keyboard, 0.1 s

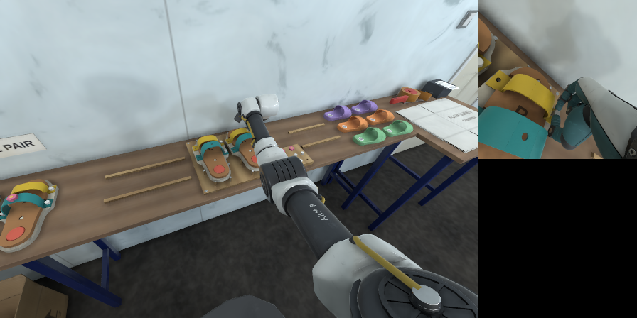R 83 543 712, 13 99 6, -39 0 92, 3, tips 17 32 106, 19 55 108, 7 45 64, -10 42 57, -22 41 52. Base. Head -30 40. Camera 582, 3 71 71, 100 -5 0

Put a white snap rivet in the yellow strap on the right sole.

> d1 f2 x3
